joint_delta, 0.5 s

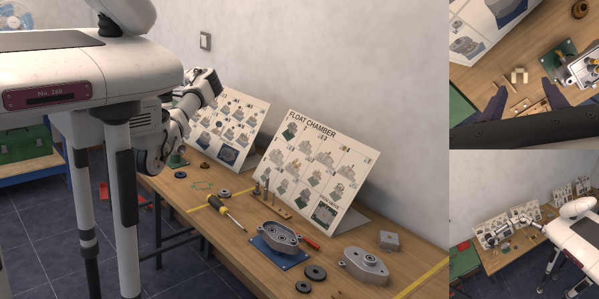R joints -24 107 -110 72 -73 83 114, 596 506 108, 10 -9 -99, -38 -92 4, 62. Torso joints 666. Base. Camera -163 -849 753, 56 71 -43, 80 -60 6

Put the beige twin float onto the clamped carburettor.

R476460459478478460649500 B500500500
